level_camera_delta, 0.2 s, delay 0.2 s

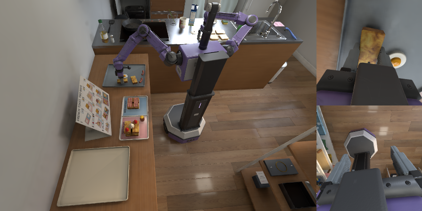R 456 766 1403, 0 100 0, 97 0 25, 94. L -324 1015 1051, 0 100 0, -20 0 98, 42. Base. Camera 1044, 2 80 60, 100 -2 0

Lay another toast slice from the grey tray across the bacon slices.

R501500500 L521452455500502500499 B500500500
